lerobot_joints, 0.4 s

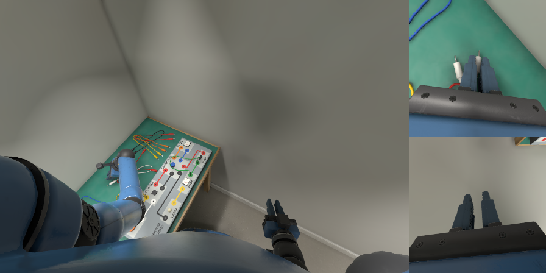R joints 0 -62 144 0 -21 0, 284 -216 255, 87 0 -49, 0 100 0, 18. L joints 35 11 65 -44 -73 -89, 356 584 25, -27 62 -74, 92 40 0, 10. Torso joints 805. Base. Camera 101 11 900, 57 9 -82, 16 -99 0
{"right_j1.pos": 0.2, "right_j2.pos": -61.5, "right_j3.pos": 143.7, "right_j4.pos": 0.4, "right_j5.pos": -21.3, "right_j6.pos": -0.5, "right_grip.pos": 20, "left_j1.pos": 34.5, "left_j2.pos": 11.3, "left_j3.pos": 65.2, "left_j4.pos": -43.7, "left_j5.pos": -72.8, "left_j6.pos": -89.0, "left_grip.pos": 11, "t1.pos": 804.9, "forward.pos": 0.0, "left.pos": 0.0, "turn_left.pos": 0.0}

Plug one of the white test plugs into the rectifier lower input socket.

{"right_j1.pos": -0.4, "right_j2.pos": -61.5, "right_j3.pos": 143.8, "right_j4.pos": -1.0, "right_j5.pos": -21.4, "right_j6.pos": 1.1, "right_grip.pos": 20, "left_j1.pos": 38.9, "left_j2.pos": 14.7, "left_j3.pos": 75.1, "left_j4.pos": -31.9, "left_j5.pos": -85.4, "left_j6.pos": -97.4, "left_grip.pos": 0, "t1.pos": 805.0, "forward.pos": 0.1, "left.pos": -0.1, "turn_left.pos": 0.0}
